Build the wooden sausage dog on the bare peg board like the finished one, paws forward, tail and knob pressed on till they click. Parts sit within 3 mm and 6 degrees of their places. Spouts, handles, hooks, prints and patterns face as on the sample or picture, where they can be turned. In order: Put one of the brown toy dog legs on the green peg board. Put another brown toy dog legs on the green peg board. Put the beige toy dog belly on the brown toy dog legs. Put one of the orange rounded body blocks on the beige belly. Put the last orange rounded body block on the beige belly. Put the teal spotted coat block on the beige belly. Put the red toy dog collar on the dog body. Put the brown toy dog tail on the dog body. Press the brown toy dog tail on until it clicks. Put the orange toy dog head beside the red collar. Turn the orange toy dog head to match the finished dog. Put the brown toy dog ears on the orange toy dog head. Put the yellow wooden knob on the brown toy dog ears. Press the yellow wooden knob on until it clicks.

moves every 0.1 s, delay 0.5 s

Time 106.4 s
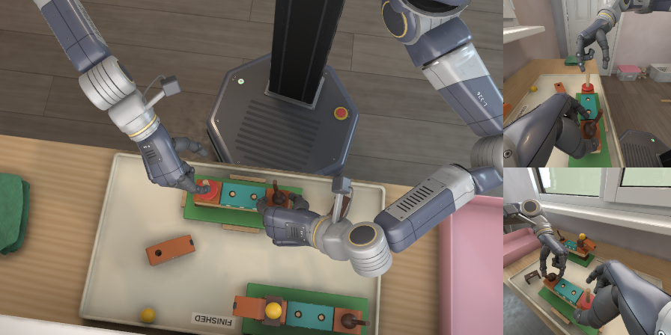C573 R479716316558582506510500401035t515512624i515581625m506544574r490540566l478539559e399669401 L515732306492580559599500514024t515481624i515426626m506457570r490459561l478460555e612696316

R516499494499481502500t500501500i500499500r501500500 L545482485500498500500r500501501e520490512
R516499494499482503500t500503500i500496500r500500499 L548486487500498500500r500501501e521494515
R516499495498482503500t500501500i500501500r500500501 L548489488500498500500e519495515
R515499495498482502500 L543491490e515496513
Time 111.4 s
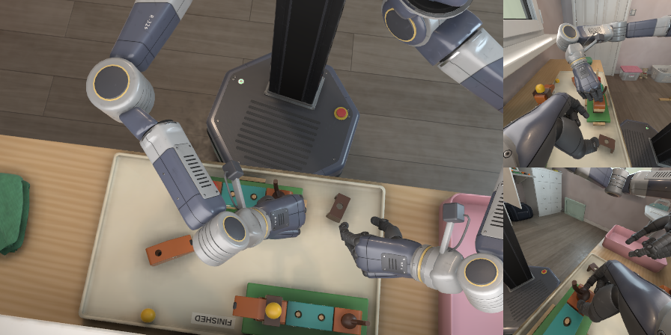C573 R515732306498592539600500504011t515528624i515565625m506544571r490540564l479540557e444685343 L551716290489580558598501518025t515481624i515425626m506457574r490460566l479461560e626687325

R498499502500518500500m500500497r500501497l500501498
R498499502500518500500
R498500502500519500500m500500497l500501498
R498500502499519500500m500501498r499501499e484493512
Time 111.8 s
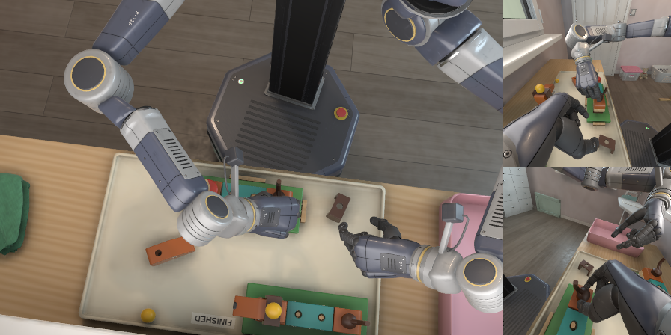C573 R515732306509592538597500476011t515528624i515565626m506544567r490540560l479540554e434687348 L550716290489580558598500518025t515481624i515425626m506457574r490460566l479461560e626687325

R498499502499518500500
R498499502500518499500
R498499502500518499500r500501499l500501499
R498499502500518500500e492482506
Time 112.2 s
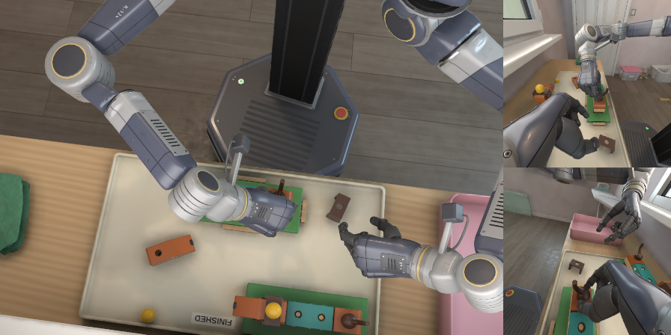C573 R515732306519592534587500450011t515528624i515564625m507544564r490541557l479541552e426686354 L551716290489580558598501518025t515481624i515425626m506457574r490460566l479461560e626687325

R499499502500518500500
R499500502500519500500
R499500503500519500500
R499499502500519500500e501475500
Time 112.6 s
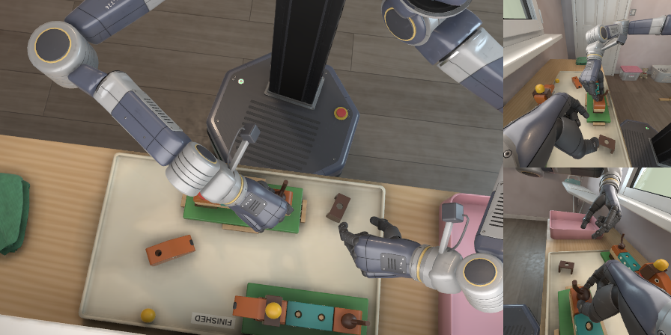C573 R515732306529592527570499428012t515528624i515564625m507545563r490542557l478541551e420682359 L551716290489580558598500518025t515481624i515425626m506457574r490460566l479461560e626687325

R499499502500519500500
R499499503500518500500
R499499503500518500500
R500500502500519499500
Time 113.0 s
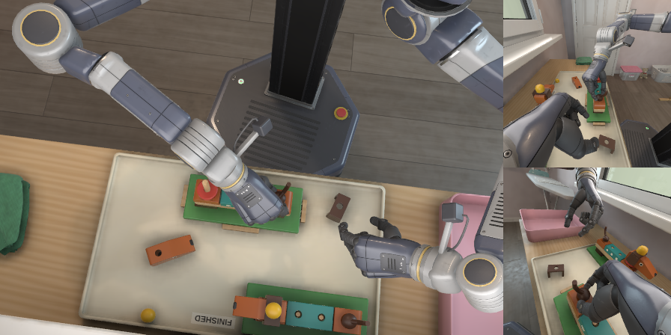C573 R515732306534592518547500412012t515528624i515564625m507545563r490542556l478542551e418672361 L551716290489580558598500518025t515481624i515425626m506457574r490460566l479461560e626687325

R500500502500519499500e505510494
R500499502500519500500
R500499502500519500500
R500499502500519500500e513507488
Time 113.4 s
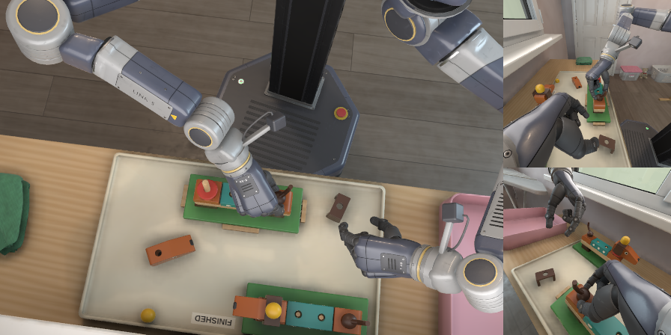C573 R514732306538592508521500402012t515528624i515564625m507545563r490542556l478542551e419667360 L551716290489580558598500518025t515481624i515425626m506457574r490460566l479461560e626687325

R500499502500519500500
R500500502500518500500
R500500502500515500500
R500500502500511500500e511502491
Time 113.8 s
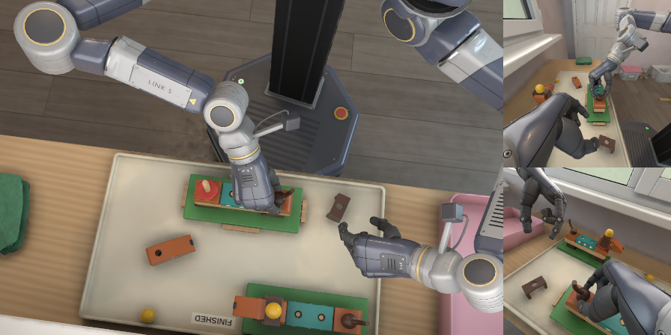C573 R515732306539592497492500400012t515527624i515564625m507545563r490542556l478542551e422671357 L551716290489580558598500518025t515481624i515425626m506457574r490460566l479461560e626687325

R500499501500506500500
hold
hold
hold
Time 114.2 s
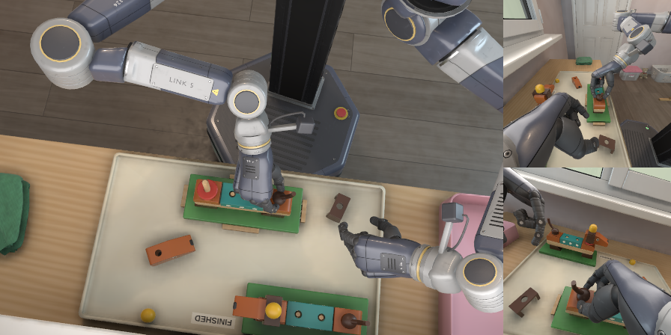C573 R514732307537592487467500406012t515527624i515564625m507545563r490542556l478542551e428674351 L551716290489580558598500518025t515481624i515425626m506457574r490460566l479461560e626687325

R499500501499499497500
R498499502498498495500t501511497i502489497r500501500
R498499502t501504499i501497499r500501500
R499500502499500499500t500499500i500501500r500499500
Rt500498500i500502500r500499500
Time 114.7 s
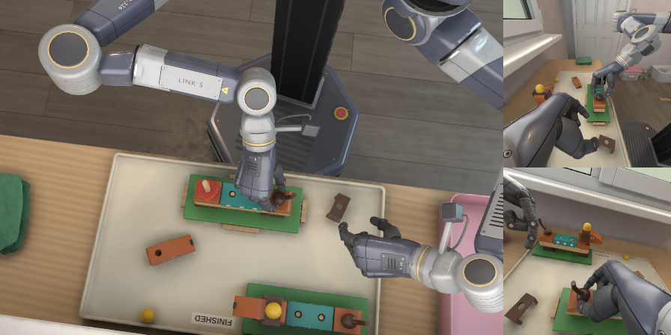C573 R515732307536592485462500408012t515527624i515564625m507545563r490542556l478542551e430674350 L551716290489580558598500518025t515481624i515425626m506457574r490460566l479461560e626687325

Rt500497500i500503500
Rt500496500i500504500
Rt500493500i500508500m500499505r500500503l500498504
Rt500496500m500500506r500499504l500499503
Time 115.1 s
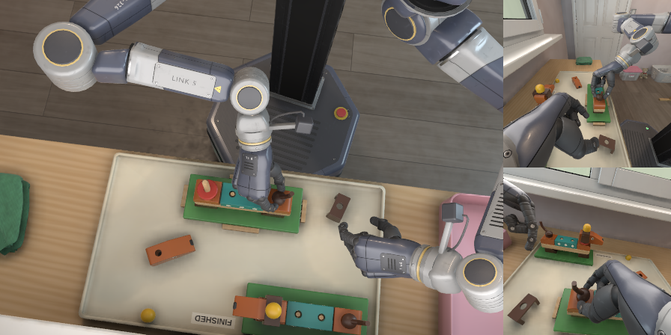C573 R514732307540590484463500407013t515526624i515564625m507545563r490543556l478542551e427676352 L550716290489580558598500518025t515481624i515425626m506457574r490460566l479461560e626687325

Rm500500506r500499507l501498506
Rm500500506l501499502
Rr500499504l500500502
Rm500499504r500500502l500500502
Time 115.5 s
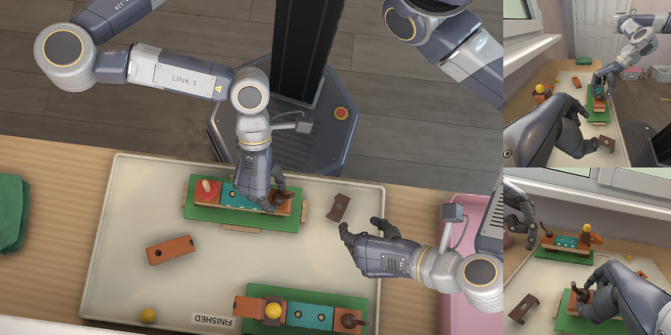C573 R514732307540590484463500407019t515523624i515569626m507545563r490542556l478542551e427676352 L551716290489580558598500518025t515481624i515425626m506457574r490460566l479461560e626687325

Rr500500502l500500503
Rr500500502l500500502
Rl500500502
hold
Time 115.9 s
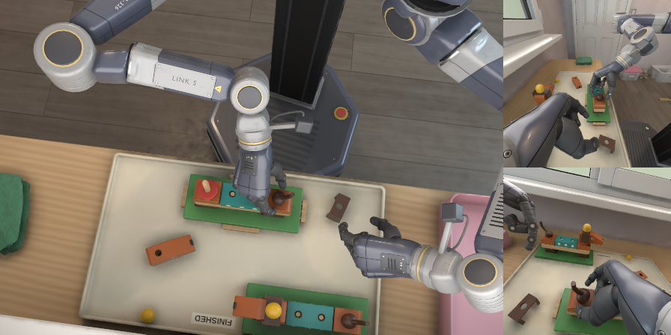C573 R514732307541590484463500407025t515519624i515574626m507544571r490541563l479540556e427676352 L551716290489580558598500518025t515481624i515425626m506457574r490460566l479461560e626687325

hold
R499499501l501499500
hold
hold
hold
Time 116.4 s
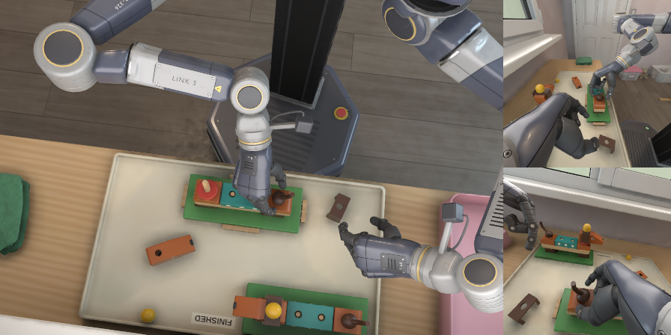C573 R514732307540590484463500407025t515519624i515574626m507543574r490540566l479539559e427676352 L551716290489580558598500518025t515481624i515425626m506457574r490460566l479461560e626687325

R499495502500497499500
R499490502499495498500t501504500i500495500
R498489501499495497500t500512500i500488500e489494508
R498491501499495498500i500488500e491493508
Rt500511500i501488500
Ri500494500
R500499501500500499500t500502500i500496500
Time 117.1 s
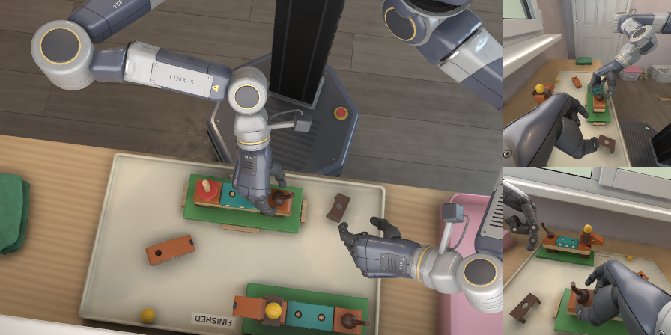C573 R514730307542589485466500406023t515520624i515573626m507543574r490540566l479539559e425675354 L551716290489580558598500518025t515481624i515425626m506457574r490460566l479461560e626687325

Rt500503500
Rt500503499i501495498
Rt501510497i502489496m500500498r500500498l500501498
Rt500501499i500498499m499500500r499500500l500501500
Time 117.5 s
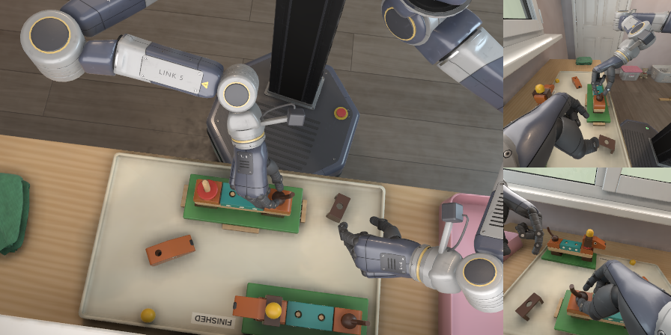C573 R514727307545588486471500404003t515533624i516559626m507543574r490540566l479539559e423673356 L551716290489580558598500518025t515481624i515425626m506457574r490460566l479461560e626687325

Rt501506499i501495499m500500499r500500499l500500499
Rt500505499m500500497r500500497l500500497
Rt501511496i502490496l501500497
Rt499496501i499506501m500500502r500500502l500500502
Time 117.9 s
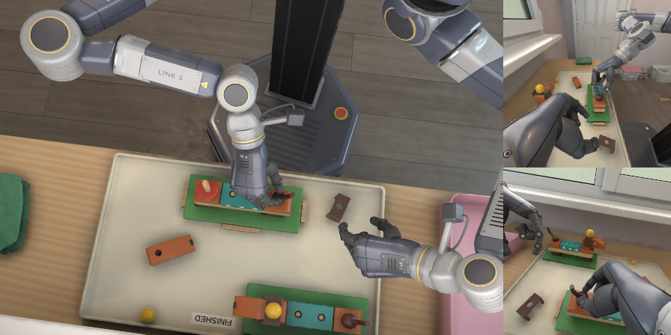C573 R514727307545588486471500404000t515537623i517553624m507543574r490540566l479539559e422673356 L551716290489580558598500518025t515481624i515425626m506457574r490460566l479461560e626687325

Rr500500502
Rr500500502l500500502
Rt500498501i499502501r500500501l500500501
R499500501
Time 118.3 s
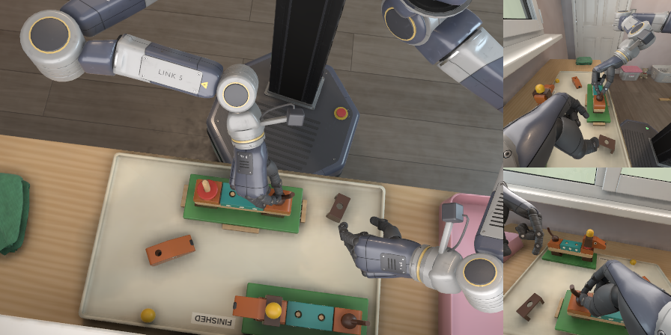C573 R514727307545588486471500404000t516540623i517551624m506544571r490540563l479539556e422673356 L551716290489580558598500518025t515481624i515425626m506457574r490460566l479461560e626687325

R499502501
R499504502
R499505502
R499506502
R499506502
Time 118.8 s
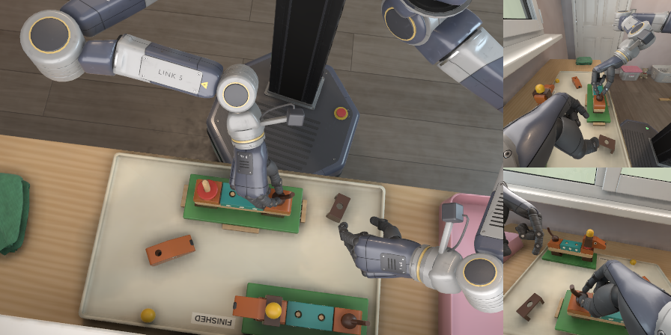C573 R514727307545588486471500404000t515536624i516558625m506544574r490540566l479539559e422673356 L551716290489580558598500518025t515481624i515425626m506457574r490460566l479461560e626687325

R499507502
R499508502
R499511502
R500513502t498501500
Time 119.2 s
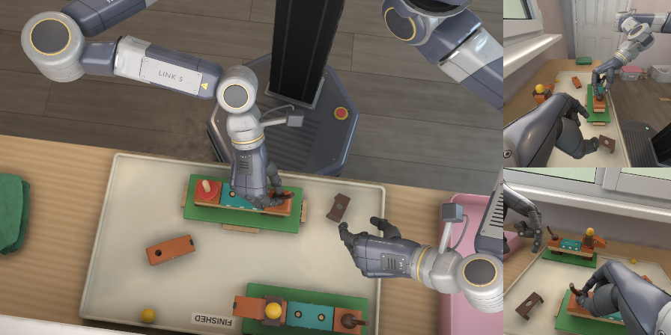C573 R514729307545588486471500404000t515536624i516557626m506544574r490540566l478539560e422675356 L551716290489580558598500518025t515481624i515425626m506457574r490460566l479461560e626687325

R500515502t497501500
R500517502e502505498
R501500500501500501500t496502500e502499498
Ri500498500e502500498
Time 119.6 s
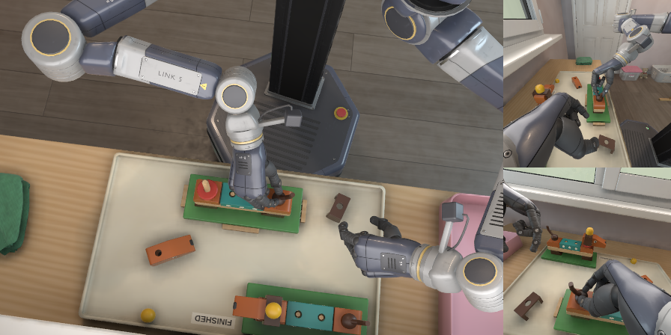C573 R513730307546588485471499404000t517536624i516558626m506544574r490540566l478539560e422676357 L551716290489580558598501518025t515481624i515425626m506457574r490460566l479461560e626687325

R502501500t495502499i500497499
Rt497503499
Ri500498499
hold
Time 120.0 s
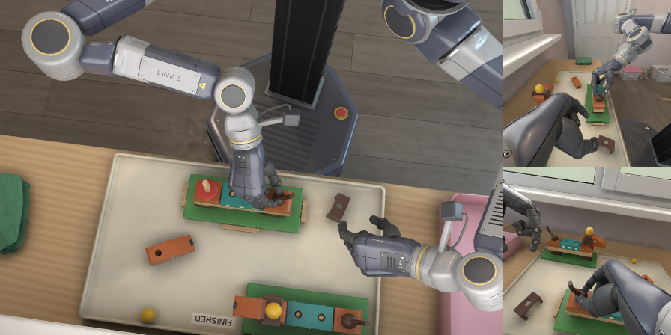C573 R513730307546587485471499404001t518535625i516559626m506544574r490540566l478539560e421676357 L550716290489580558598500518025t515481624i515425626m506457574r490460566l479461560e626687325

R499497501501500501500t498494499i499506499
R498486502t498488499i499513499
R496473501t499492500i499508500
R492462500t502488500i500511500e493475508
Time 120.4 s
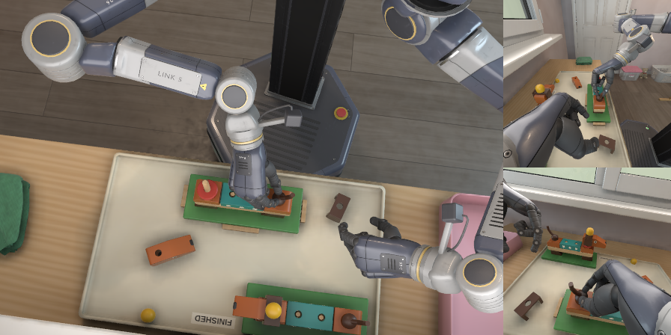C573 R514729307546588485471499404000t514536625i516558626m506544574r490540566l478539560e422676357 L551716290489580558598500518025t515481624i515425626m506457574r490460566l479461560e626687325

R485460497500497499500t503488501i500511501e485473518
R474467491500492498500
R463479486500489498500t501494500
R457493482500489498500
